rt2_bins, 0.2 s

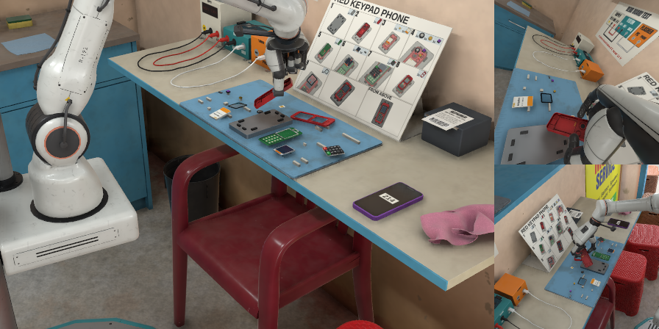R 645 106 88, 1 0 -100, 46 89 0, 25, tips 23 36 155, 24 100 157, 9 64 89, -14 61 79, -31 59 72. Base. Camera -131 -1332 791, 37 79 -49, 90 -44 -2

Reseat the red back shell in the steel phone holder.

0 123 126 124 135 142 152 237 128 128 128 128 128 128 128 128 128 128 128 128 128 128 128 128 128 128
